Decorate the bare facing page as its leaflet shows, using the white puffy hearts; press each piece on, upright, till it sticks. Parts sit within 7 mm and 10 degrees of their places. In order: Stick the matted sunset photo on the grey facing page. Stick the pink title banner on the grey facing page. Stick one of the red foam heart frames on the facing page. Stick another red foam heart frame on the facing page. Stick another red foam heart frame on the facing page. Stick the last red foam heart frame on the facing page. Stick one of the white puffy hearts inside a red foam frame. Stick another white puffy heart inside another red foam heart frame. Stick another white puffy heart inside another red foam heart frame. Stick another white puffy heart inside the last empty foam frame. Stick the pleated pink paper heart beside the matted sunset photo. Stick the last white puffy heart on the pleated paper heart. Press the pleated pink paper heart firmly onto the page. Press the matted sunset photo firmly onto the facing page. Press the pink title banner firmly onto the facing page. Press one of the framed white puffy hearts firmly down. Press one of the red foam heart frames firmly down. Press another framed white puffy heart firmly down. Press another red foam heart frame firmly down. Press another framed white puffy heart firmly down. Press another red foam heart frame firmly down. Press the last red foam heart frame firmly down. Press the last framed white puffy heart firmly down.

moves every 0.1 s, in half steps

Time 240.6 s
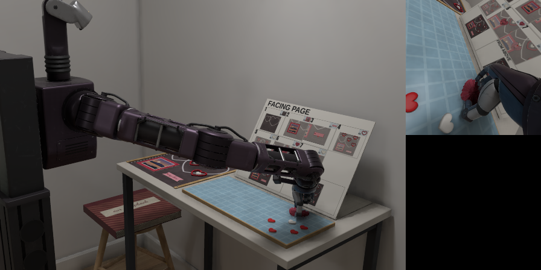C516 R564637532500600499516501599032t513510592i513572595m505537555r492535548l482535544e501577491

hold
R496500502
hold
R499498501
R499496501
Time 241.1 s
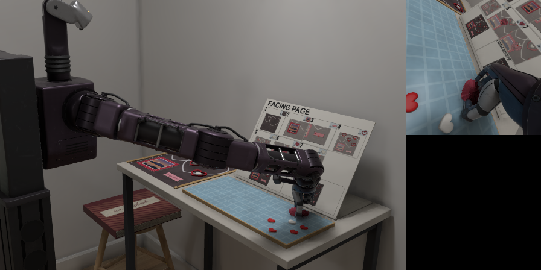C516 R564637532500600499516502599032t513510592i513573595m505537555r492535548l482535544e501577491

hold
R497494500
R497490500
R497488500
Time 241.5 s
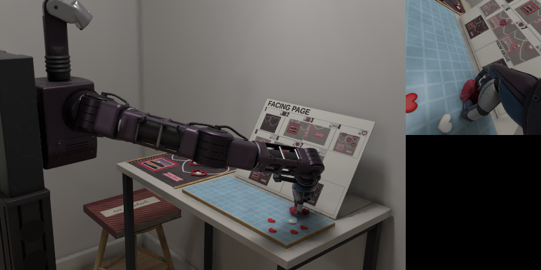C516 R564636532500600498516502599032t512510592i513573595m505537555r492535548l482535544e501576491

R496488502
hold
hold
hold
R496498504
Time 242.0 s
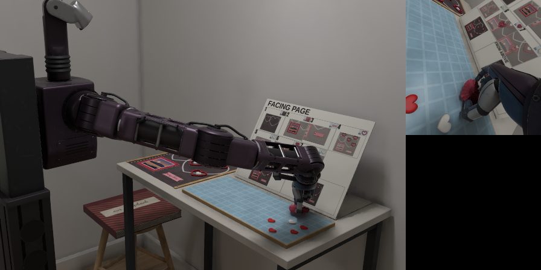C516 R563635532500600498516502599032t512510592i513573595m505537555r492535548l482535544e501576490

R492498509
R486498512
R482496516
R478494520
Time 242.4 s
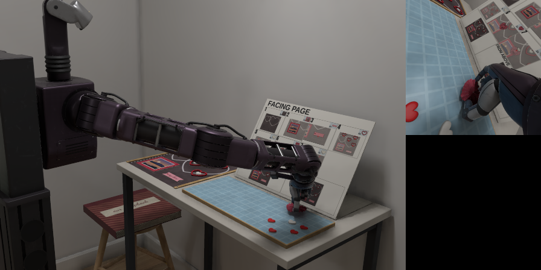C516 R561635534500600498516502599032t512510592i513573595m505537555r492535548l482535544e500575488

R477494525
R472496529
R468496533e497490489
R463496536e497486489
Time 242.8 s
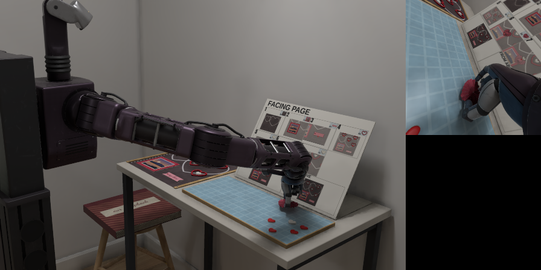C516 R556634540500600498516502599032t512510592i513573595m505537555r492535548l482535544e500574486

R459498541
R456500546
R455498551500502500500
R450498552
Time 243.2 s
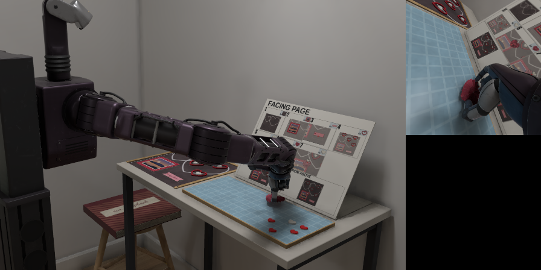C516 R548634550500600498517502599032t512510592i513573595m505537555r492535548l482535544e499572484

R449498554
R449500554
R449500554
R448500555
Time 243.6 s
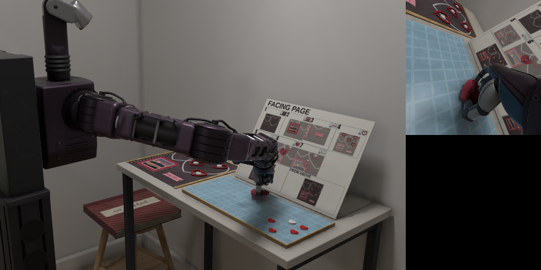C516 R538634561500600498517502598032t512510592i513573595m505537555r492535548l482535544e500572486

R448498555
R449498554e511494524
R449498554500502500500e511496527
R449498554e511498529
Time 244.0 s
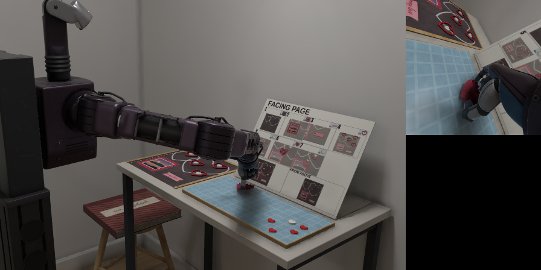C516 R529634570500600498517502598032t512510592i513573595m505537555r492535548l482535544e502572490

R448500555e509506531
R449500554e509508534
R449500554e509506537
R448498555501502499500
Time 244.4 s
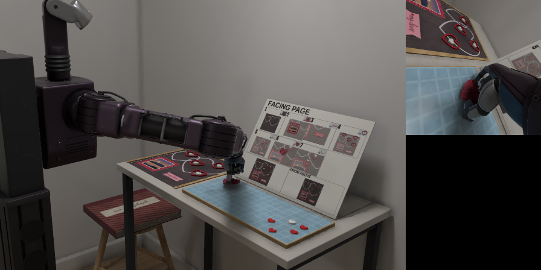C516 R517634583500600498518502598032t512510592i513573595m505537555r492535548l482535544e504573498

R448498555
R449500554
R449500554
R448500555
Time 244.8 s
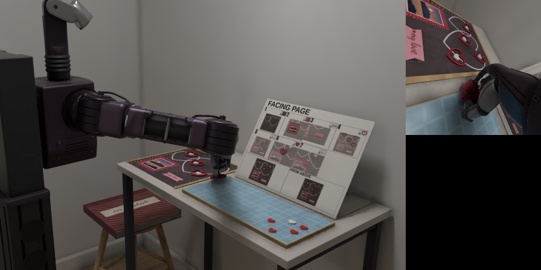C516 R507634595500600498519502598032t512510592i513573595m505537555r492535548l482535544e505575507

R449498554
R449500554
R449500554500502500500e500504555
R449500554t501503500
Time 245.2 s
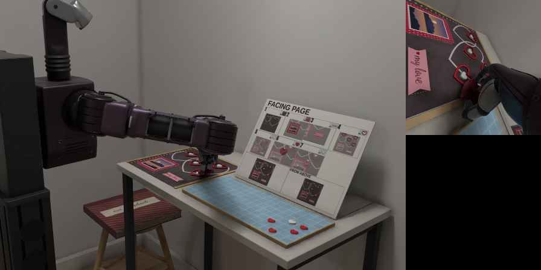C516 R497634606500600498519502598032t512510592i513573595m505537555r492535548l482535544e506577519

R448498555
R448500555
R449502554
R449506551
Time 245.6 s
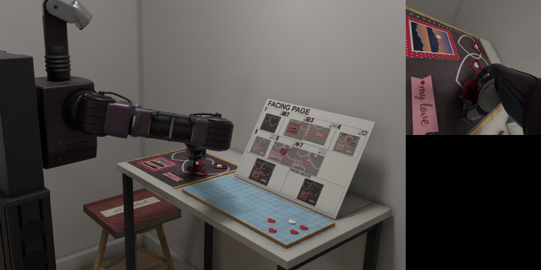C516 R486635617500600498520502598033t513509592i513571595m505537555r492535548l482535544e504579532

R450508549
R455508548501502499500
R459506544
R463506539e481504546
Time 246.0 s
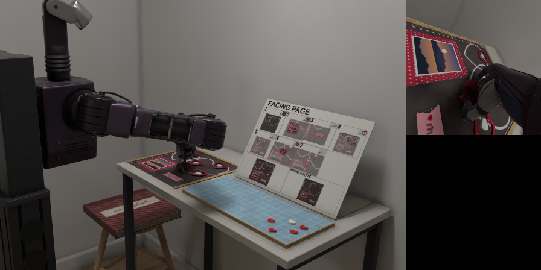C516 R477636627500600498521502598033t513509592i513571595m505537555r492535548l482535544e500583543

R466504533
R471502530
R472502526
R477502522
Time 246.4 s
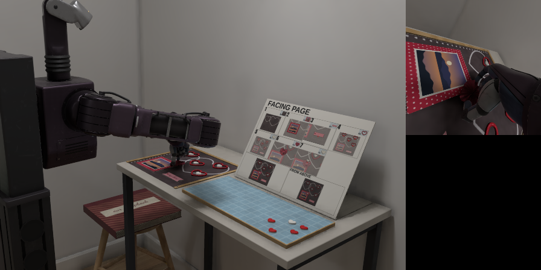C516 R471637634500600498521502598033t513509592i513571595m505537555r492535548l482535544e496583551

R481502517
R488500513
R489498509
R493498504
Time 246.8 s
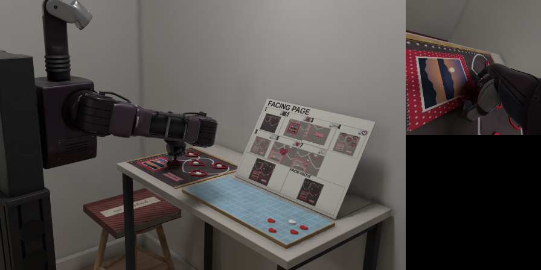C516 R469638637500600498521502598033t513509592i513571595m505537555r492535548l482535544e494584554

hold
hold
R499502501
R497506503
R496508502
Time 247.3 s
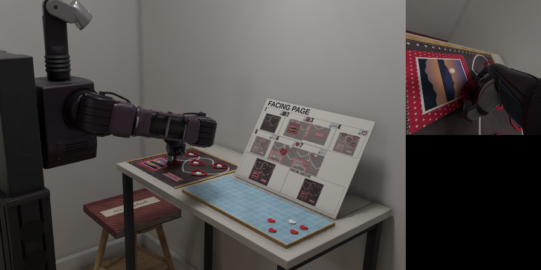C516 R468638637500600498521501598033t513509592i513571595m505537555r492535548l482535544e494584555

R497506500
R499504499
hold
R497502500
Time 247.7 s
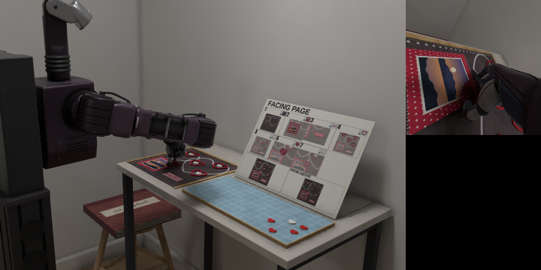C516 R468639637500600499521501598033t513509592i513571595m505537555r492535548l482535544e494585555

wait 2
Rt500504499i500497500
Rt500501500i500499500
R497500500t500499501i500501501
Rt500497503i500503504
Rt500496504i500503505
hold
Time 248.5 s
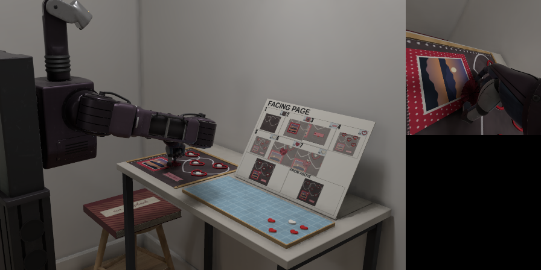C516 R468639637500600499521501598037t513506594i513574598m505537555r492535548l482535544e494585555

Rt500498503i500500501
hold
R499502501499502501500
R500500500
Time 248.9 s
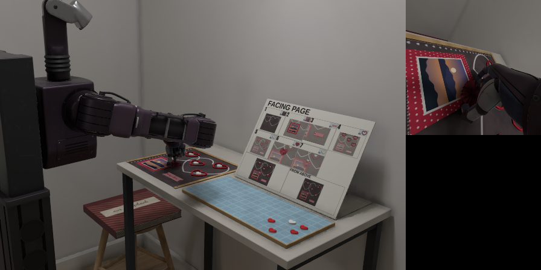C516 R468639637500600498521502598039t512504597i513574599m505537555r492535548l482535544e494585555

R499498499i501501500
R497494500
R499490501
R499488501t500499501i500501500m500499503r500499502l500498502
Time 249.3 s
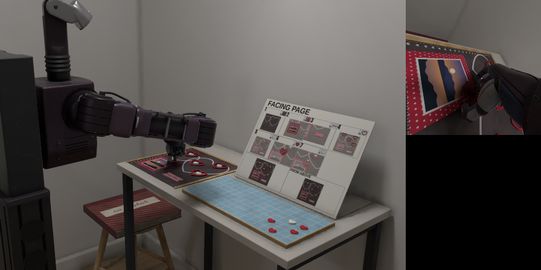C516 R468638637500600498521502598039t513504597i513575599m505537555r492535548l482535544e494585555

R497486500t500498501i499501500m500500505r500498503l500499502
R497486500m500499506r500499505l501498503
R497486500m500500505l500499504
Rl500499504
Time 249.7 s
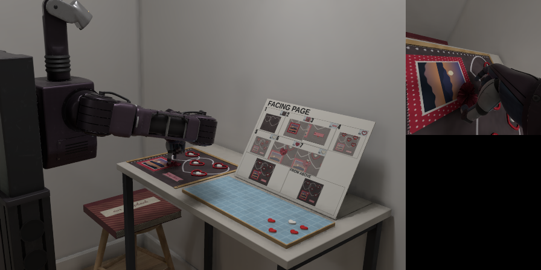C516 R468636637500600498522502598041t513503598i513576599m505536561r492534553l482533547e494583555

Rr500500502
hold
Rr500500502l500500501
hold
Rt500510493i501489492
R499500499t501512492
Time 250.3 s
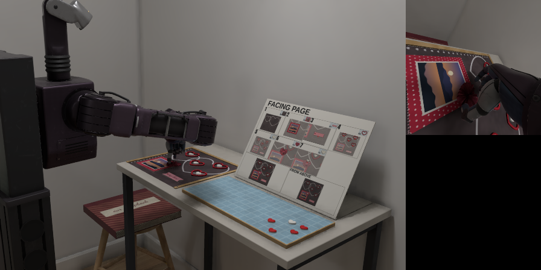C516 R468635637500600498521502598033t513508596i513569596m505537562r492534555l482533550e494583555

R499500499501498499500i501490493
R499502499t501507497i501493498
R499502499t500504499
R500504497500498500500t500503500i500495500
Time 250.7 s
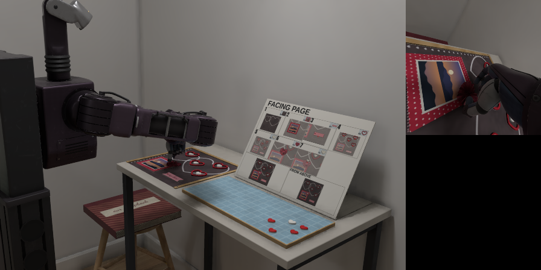C516 R468636637500600499521501598020t514516591i514561592m505537562r492534556l482533550e494583554

R500504497503498500500i500496500
R500504497t500501500
R500502497501498499500t500503500
R500502497501498499500t500504500
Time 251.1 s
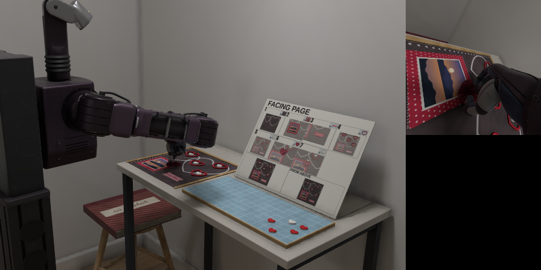C516 R469637636501600500519500598015t514519591i514557592m505537562r492534556l482533550e495584553

R499504499t500501499i500498499
R497506500t501504499i501495498m500500499r500500498l500500498
R497506500t500500499i500499500m500500501r499500500l501500500
R497506500t500503499i500497499m500500499r500500499l500500499
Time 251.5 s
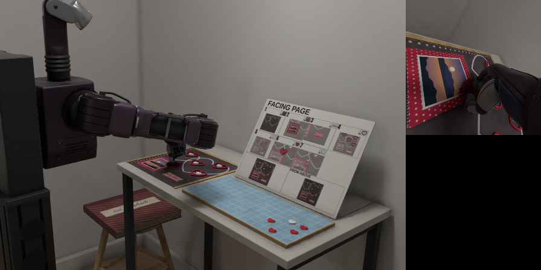C516 R469638636501600501519499598011t514522590i515555591m505537562r492534555l482533549e495585553

R497506500t500500501i499503501m500500501r500500501l500500501
R497508500
R497508500
R497506500
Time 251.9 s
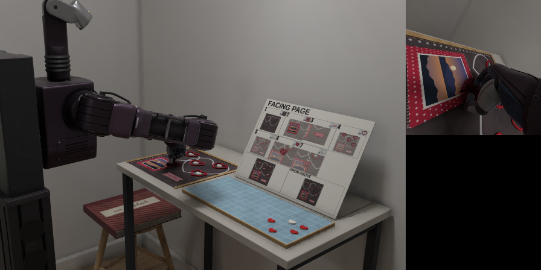C516 R469639636500600501519499598011t514522590i514556591m505537562r492534555l482533550e494586553

R497506500
R499506501
Ri500501501
hold
hold
Ri499501502
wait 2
R499494499t500495501i499506502e504488498
R503480494t500494501i499507502
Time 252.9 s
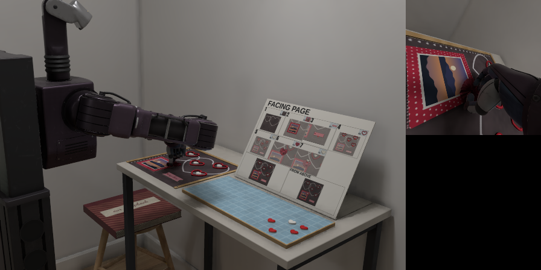C516 R469639636500600501519499598013t514521591i514557592m505537562r492534555l482533550e495585553

R512468481500498500500t500496500
R525466465t500499500i500501499
R541470445t500501500i501498499
R551480432500498500500t500501500
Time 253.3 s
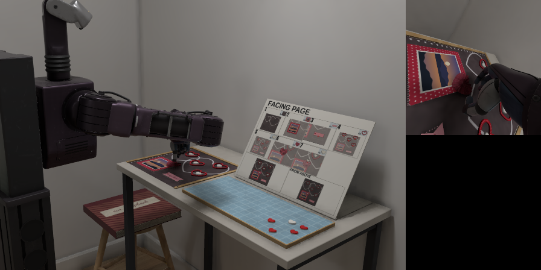C516 R474633629500600501518499598019t514517591i514562592m505537562r492534555l482533550e499581545

R557488422i500499499
R561494418e527480407
R563496416e522476405
R563496416500498500500
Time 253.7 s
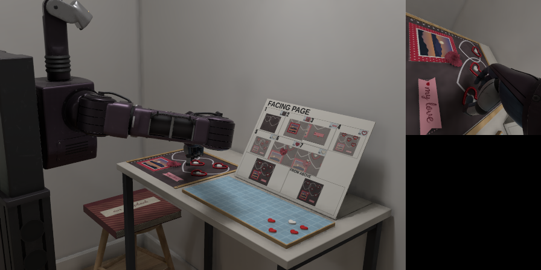C516 R487631612501600501517498599018t514518591i514560591m505537562r492534555l482533550e505577526

R563498416
R563498416
R563498416
R563498416499498499500
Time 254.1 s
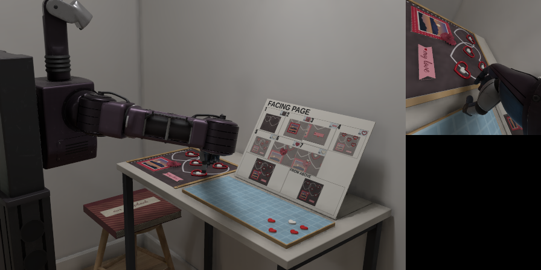C516 R501631595500600502516498599018t514518591i514560591m505537562r492534555l482533550e505574506

R563498416
R563498416500498500500
R564498415
R563498416
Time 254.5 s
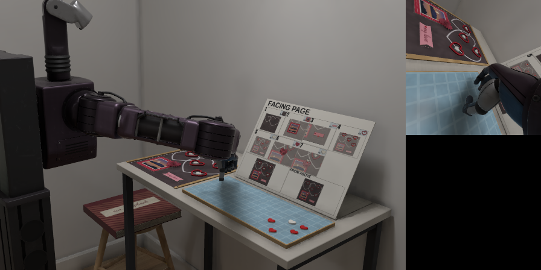C516 R513630579501600502515498599018t514518591i514560591m505537562r492534555l482533550e501571489

R563498416
R563498416500498500500
R564498415
R563498416499498499500
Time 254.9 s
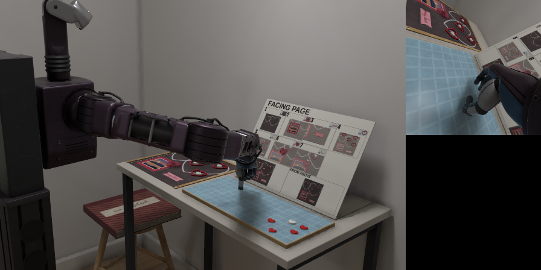C516 R526630561500600502514498599018t514518591i514560591m505537562r492534555l482533550e496570478

R563498416
R563498419500498500500
R564500418500498500500
R564500418
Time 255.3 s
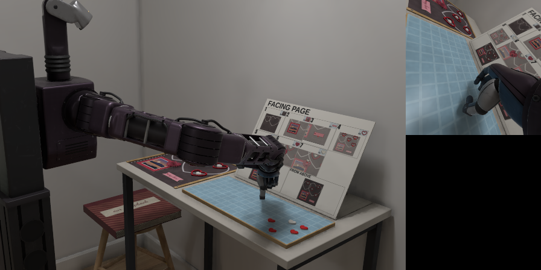C516 R542630541500600502513498599018t514518591i514560591m505537562r492534555l482533550e494569474

R561502418499498499500
R557506422e510498512
R552510434e510504521
R544512445499498499500e518512528
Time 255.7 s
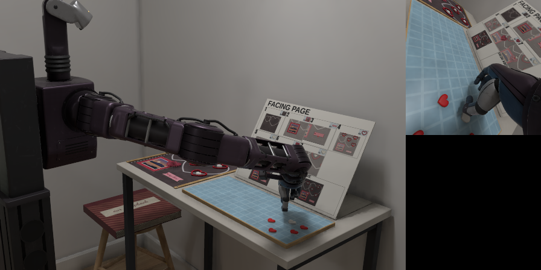C516 R554631525501600503512497599018t514518591i514560591m505537562r492534555l482533550e495570476

R533516454
R525510468
R514504483
hold
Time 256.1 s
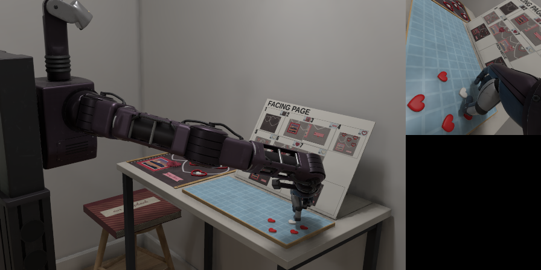C516 R560634518500600502511498599018t514518591i514560591m505537562r492534555l482533550e497572481

hold
hold
R487512499500502500500
R479522499500504500500
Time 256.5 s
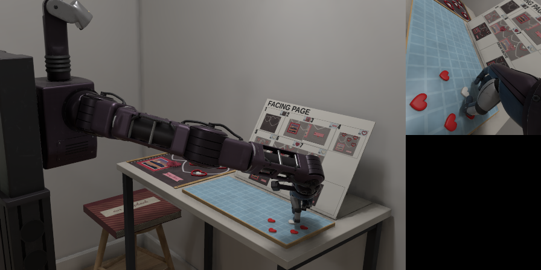C516 R559635518500600502512498599018t514518591i514560591m505537562r492534555l482533550e497572480

R482520499
R492514500
R496510502
R497506503
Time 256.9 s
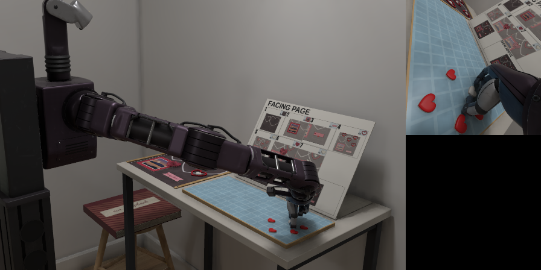C516 R557638517501600502513498599018t514518591i514560591m505537562r492534555l482533550e496573478

hold
hold
Rt500504500i500495501
hold
hold
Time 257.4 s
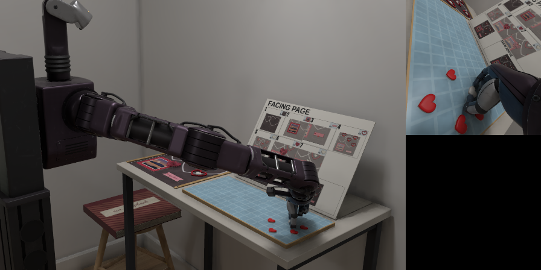C516 R557638517501600502513498599014t514520591i514557592m505537562r492534555l482533550e496573478

Rt501503500i501495500
Ri501495500
Rt500498500i501495500
Rt499496500i500495500
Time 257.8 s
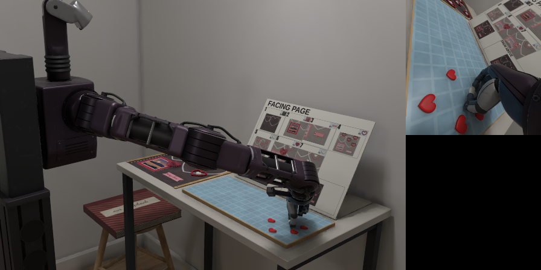C516 R557638517501600502513498599010t515522591i515552592m505537562r492534555l482533550e496573478

Rt500499500i500499500
Rt500504499i500497498m500500499r500500499l501500499
Rt501506499i501496498m500500497r500500497l501500498
Rt500505498
